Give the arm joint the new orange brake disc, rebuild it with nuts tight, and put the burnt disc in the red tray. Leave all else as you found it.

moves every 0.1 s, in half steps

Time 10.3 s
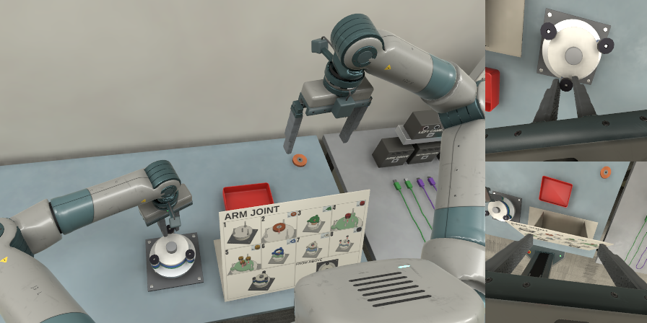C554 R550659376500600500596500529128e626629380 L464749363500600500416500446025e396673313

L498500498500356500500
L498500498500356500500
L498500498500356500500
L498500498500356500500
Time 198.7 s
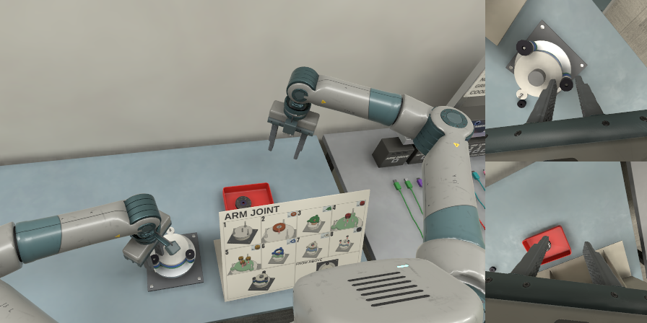C554 R546719417500600500594500466069e624651383 L456749340500600500464500407037e384665299

L500500498500356500500e501524494
L500500498500356500500
L502498498500356500500
L501498496500356500500e501520494
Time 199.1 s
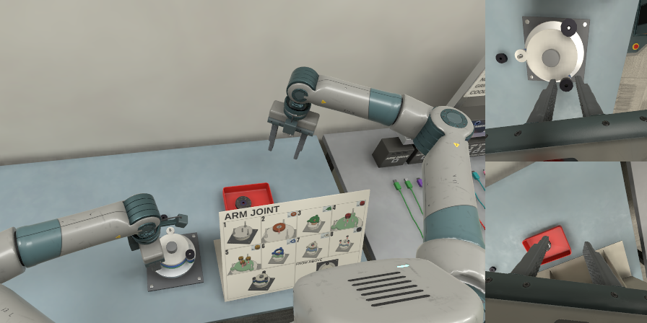C554 R546719417500600500594500466069e624651383 L456749340500600500537500407037e384669297

L500498498502356500500
L500498498502356500500
L500498498500356500500
L502498498500356500500e505524497
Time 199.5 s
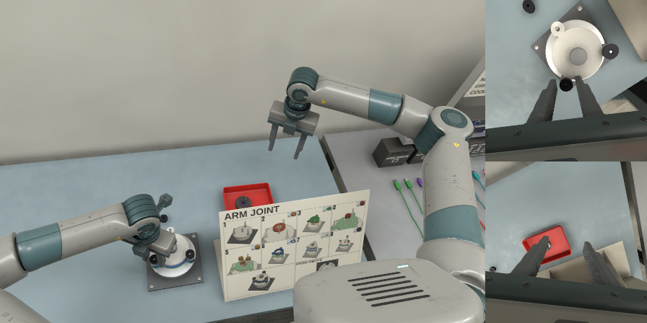C554 R546719417500600500594500466069e624651383 L456749340500600500597500477037e384673295

L500498498500356500500
L502500498500356500500
L500500498500356500500
L500500498500356500500e507524497
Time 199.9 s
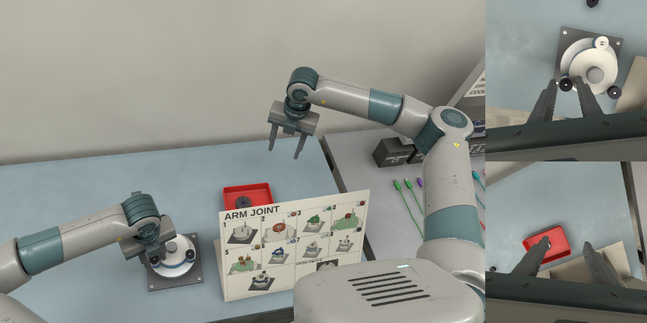C554 R546719417500600500594500466069e624651383 L456749340500600500581500559037e385677294

L500498498500356502500
L500498498500356502500
L502498498500356500500
L500498498500386500500e507520497
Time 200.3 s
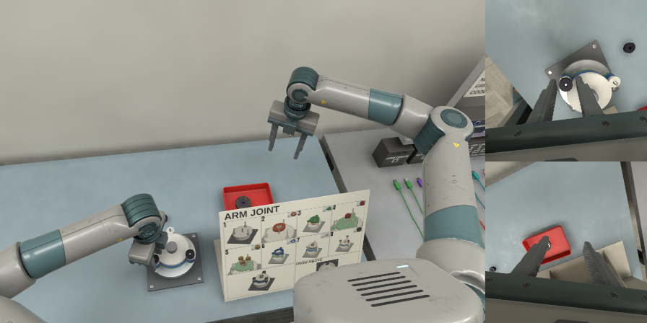C554 R546719417500600500594500466069e624651383 L456749340500600500509500600037e386682293

L500498498500432500500
L500498498
hold
hold
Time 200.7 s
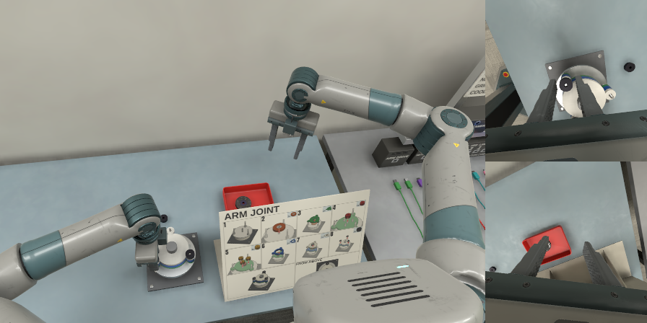C554 R546719417500600500594500466069e624651383 L456749340500600500490500599037e386683293

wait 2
L500498498500508500463
L500498498500546500500
L500498498500592500500
L500498498500626500500e496474510
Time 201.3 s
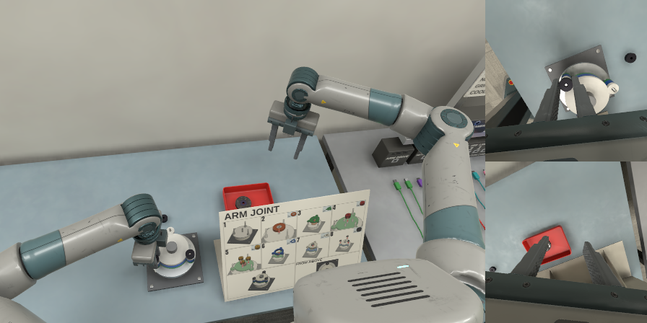C554 R546719417500600500594500466069e624651383 L456749340500600500504500600024e386682293

L500498498500640500500
L500498498500644500500
L500498498500644500500
L500498498500644500500e498472512
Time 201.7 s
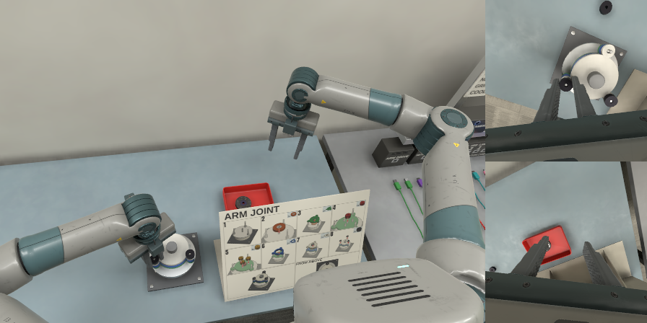C554 R546719417500600500594500466069e624651383 L456749340500600500582500557024e385678294

L500498498500644500500
L500498498500644500500
L500498498500644500500
L500498498500644500500e498472510
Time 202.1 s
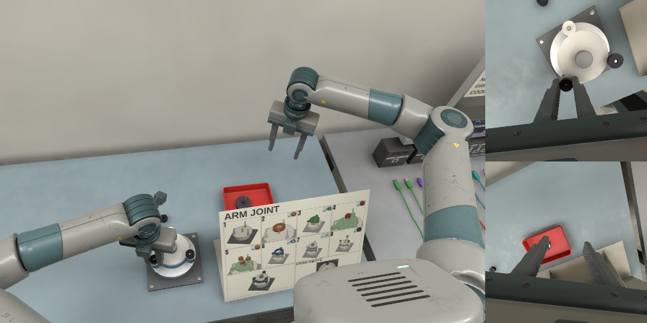C554 R546719417500600500594500466069e624651383 L456749340500600500597500475024e385674296

L500498498500644500500
L500498498500644500500
L500498498500644500500
L500498498500644500500e500474510
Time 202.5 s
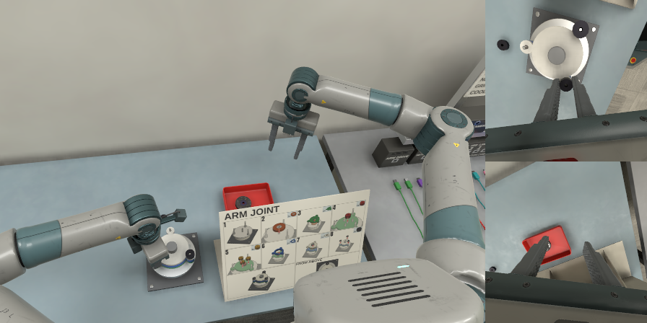C554 R546719417500600500594500466069e624651383 L456749340500600500554500416024e384669297

L500498498500644500500
L500498498500644500500
L500498498500644500500
L500498498500644500500e502474511
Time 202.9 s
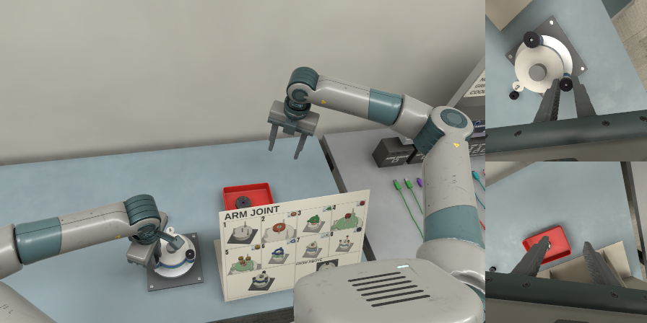C554 R546719417500600500594500466069e624651383 L456749340500600500472500404024e384665298

L500498498500644500500
L500498498500644500500
L500498498500644500500
L500498498500646500500e506474513
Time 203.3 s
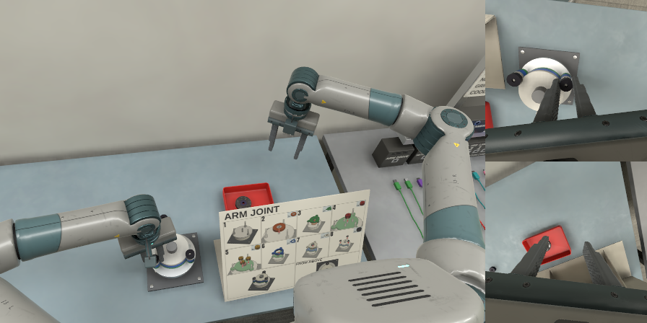C554 R546719417500600500594500466069e624651383 L456749340500600500405500468024e385661299

L500498498500646500500
L500498498500642500500
L500498498500606500500
L500498498500556500515
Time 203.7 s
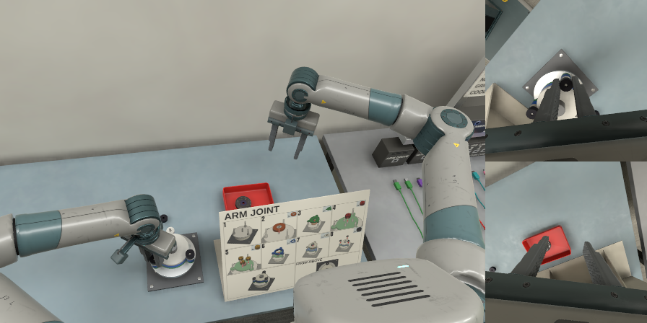C554 R546719417500600500594500466069e624651383 L456749340500600500411500546024e385657301

L500498498500484500513
L502498498500420500500
L502500498500378500500e500518498
L500500498500362500500
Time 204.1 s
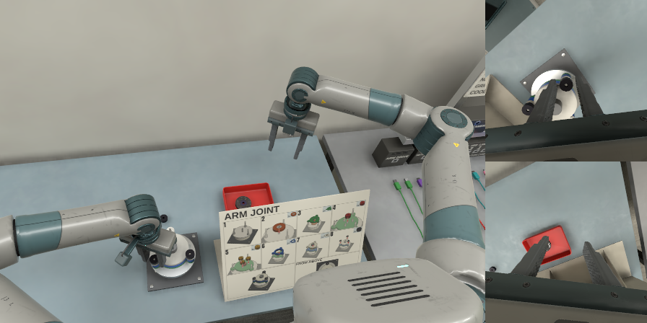C554 R546719417500600500594500466069e624651383 L456749340500600500402500518037e385659300

L500498498500358500500
L500498498500356500500
L500498498500356500500e499522494
L500500498500356500500
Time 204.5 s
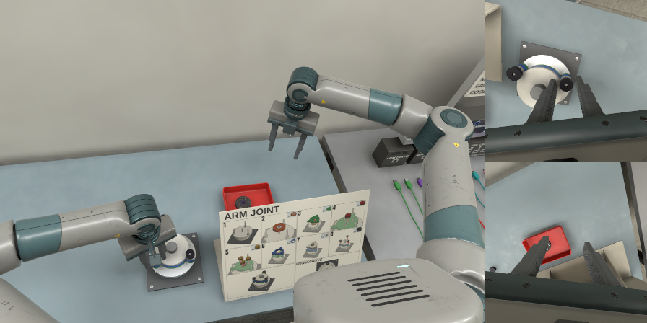C554 R546719417500600500594500466069e624651383 L456749340500600500415500447037e384663299

L500500498500356500500
L502498498500356500500
L502498498500356500500e503522496
L500498498500356500500
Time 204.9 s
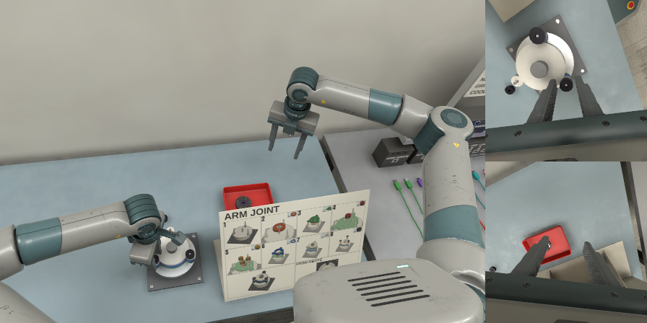C554 R546719417500600500594500466069e624651383 L456749340500600500495500400037e384667298

L500498498500356500500
L500500498500356500500
L500498498502356500500e503522494
L500498498502356502500
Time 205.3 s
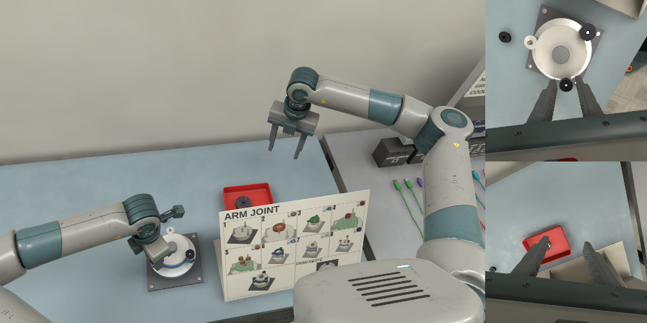C554 R546719417500600500594500466069e624651383 L456749340500600500564499423037e384671296

L500498498500356500500
L502498498500356500500e505524497
L500500498500356500500
L500500498500356500500
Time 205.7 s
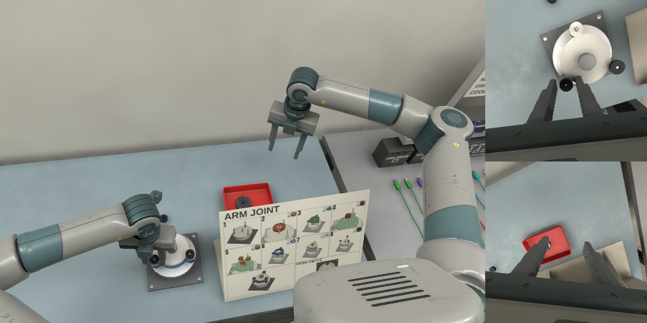C554 R546719417500600500594500466069e624651383 L456749340500600500600500509037e385675295

L500498498500356500500e505524495
L500498498500356500500
L502498498500356502500
L502498498500356502500e506524499
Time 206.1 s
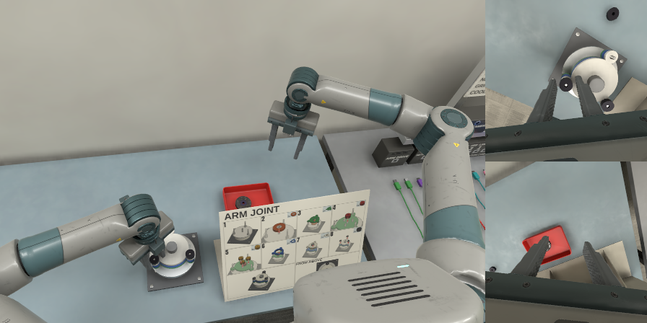C554 R546719417500600500594500466069e624651383 L456749340500600500558500581037e385680293

L500498498500356500500
L500498498500386500500
L500500498500432500500
hold
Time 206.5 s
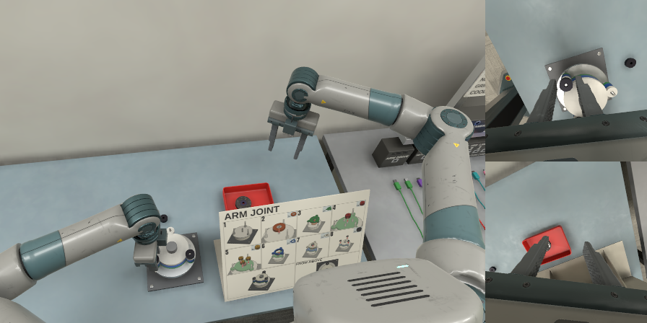C554 R546719417500600500594500466069e624651383 L456749340500600500493500600037e386683292

hold
hold
hold
L501498496500548500463
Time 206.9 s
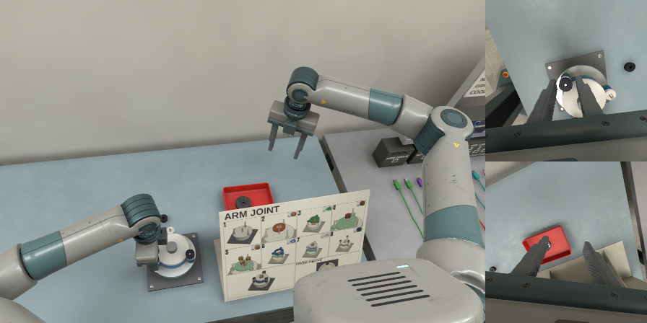C554 R546719417500600500594500466069e624651383 L456749341500600500490500599037e386683293

L501498496500598500500e497480508
L500498498500634500500
L500498498502644500500
L500498498502646500500e496472510
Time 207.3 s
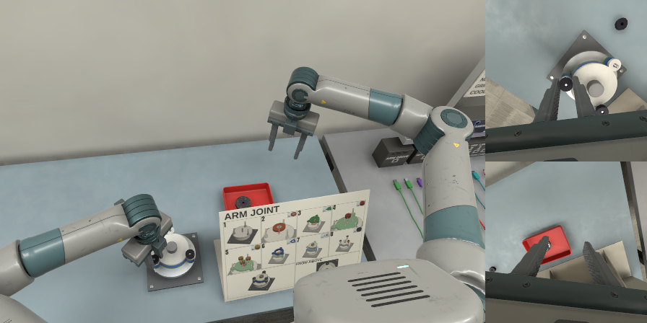C554 R546719417500600500594500466069e624651383 L456749340500600500562500579025e386680294

L500498498500644500500
L500498498500642500500
L500498498500642500500
L500498498500642500500e498474510
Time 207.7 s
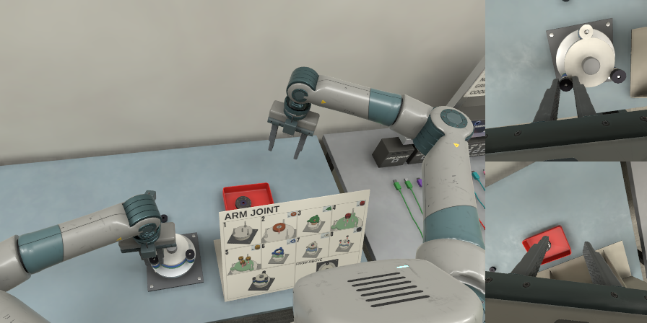C554 R546719417500600500594500466069e624651383 L456749340500600500600500506025e385676295

L500496498500642500500
L500496498500642500500
L500496498500642500500e499476508
L502496498500640500500
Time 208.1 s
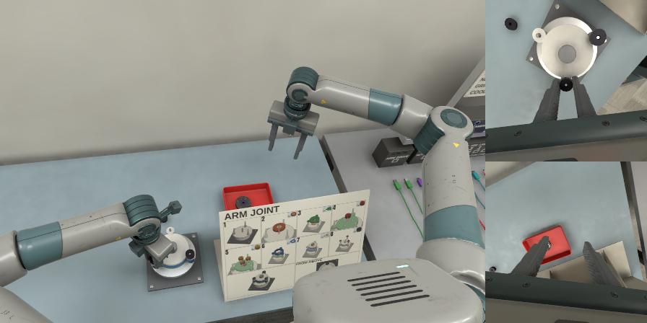C554 R546719417500600500594500466069e624651383 L456749340500600500571500429025e385672296

L502496498500640500500
L502496498500642500500e500474510
L502496498500642500500
L502496498500642500500
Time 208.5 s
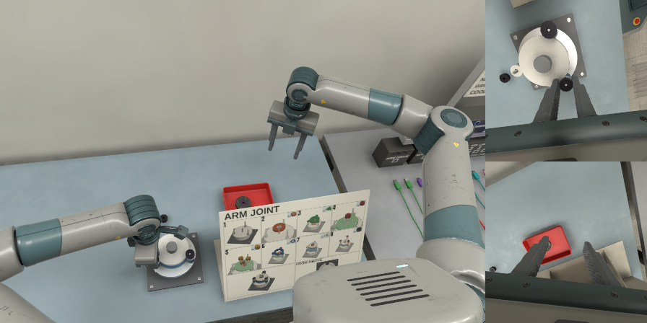C554 R545719417500600500594500466069e624651383 L456749340500600500505500400025e384667298

L502496498500642500500e500472510
L502496498500642500500
L503496496500642500500
L503496496500642500500
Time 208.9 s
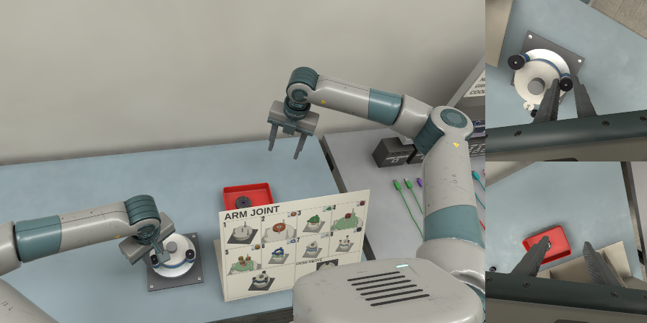C554 R546719417500600500594500466069e624651383 L456749340500600500422500437025e384663299

L501496496500642500500e504474511
L501496496500632500500
L501496496500592500500
L500496498
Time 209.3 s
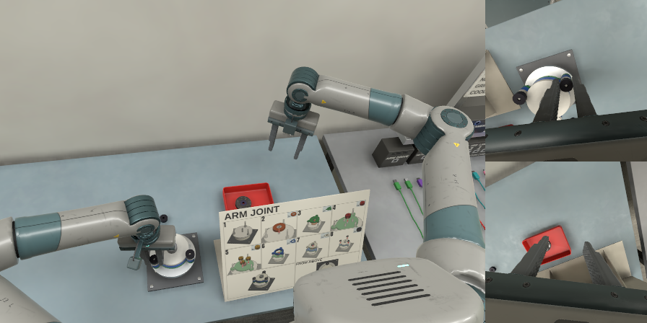C554 R546719417500600500594500466069e624651383 L456749340500600500400500500025e385660300

hold
hold
hold
L502496498500508500500
L502496498500548500500
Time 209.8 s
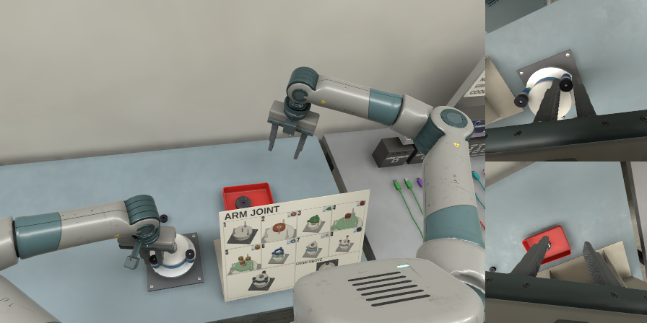C554 R546719417500600500594500466069e624651383 L456749340500600500400500504024e385659300

L502496498500588500500
L502496498500584500500
hold
L500496498500522500500
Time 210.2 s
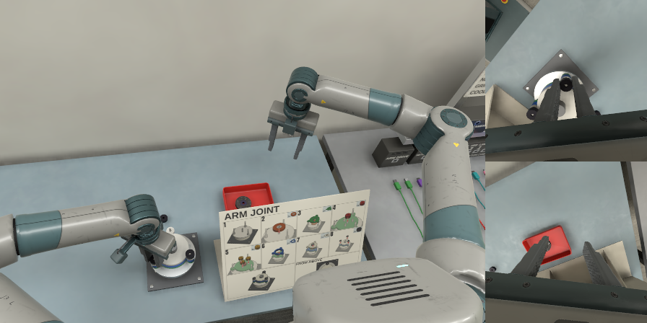C554 R545719417500600500594500466069e624651383 L456749340500600500410500543023e385658301

hold
hold
hold
L500496498500504500515
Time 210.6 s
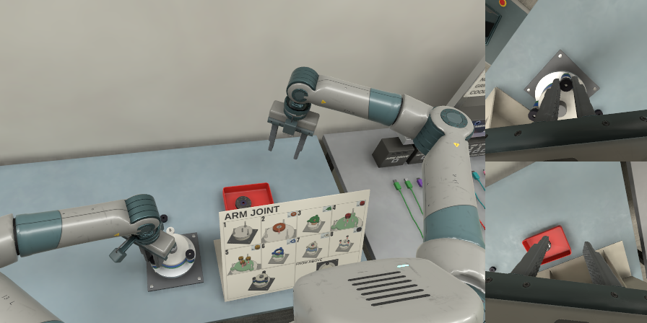C554 R546719417500600500594500466069e624651383 L456749340500600500411500545023e385658301

hold
hold
hold
L502494498502494500500
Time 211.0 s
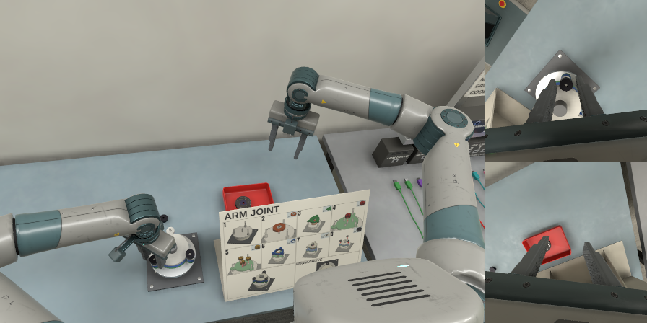C554 R546719417500600500594500466069e624651383 L456749340500600500412500547038e385658301

L502482498502480500500
L500462498500458500500e500482500
L500438500500430500500e496470497
L500430510500410500500e500466502
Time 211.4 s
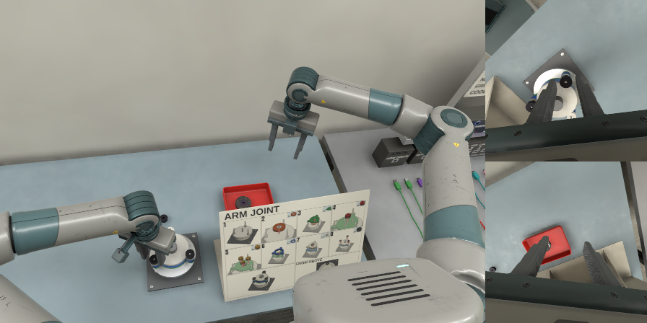C554 R546719417500600500594500466069e624651383 L456744340500600500404500527038e384655300

L502442525500400500500
L500468547500394500506
L499500573500388500500
L499526595498380500500
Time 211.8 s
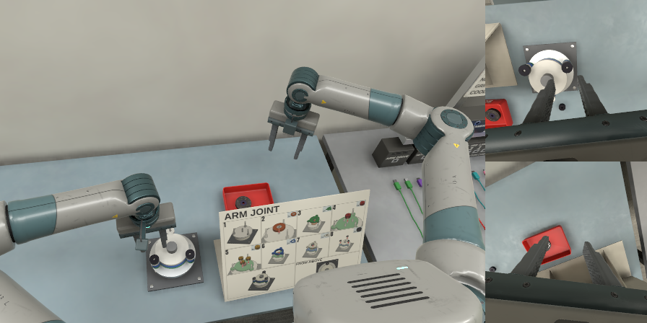C554 R546719417500600500594500466069e624651383 L456737348500600500406500466044e386653303

L499540609500374500500e543534558
L500546618500368500500e548536561
L497546619502366500500e552534562
L496552613502366500500
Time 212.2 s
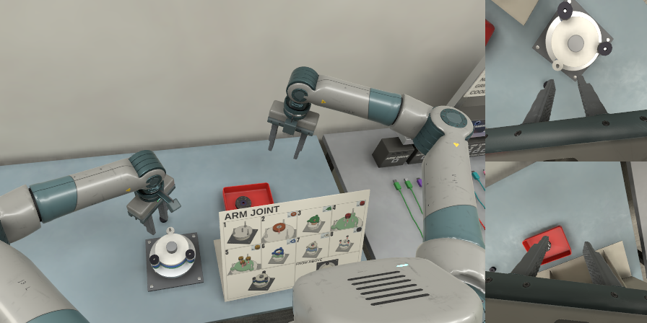C554 R546719417500600500594500466069e624651383 L456745367500600499457499410044e393658313

L497562599504366501500
L499572577504370501500
L499580551504380503500
L499574528502404502500
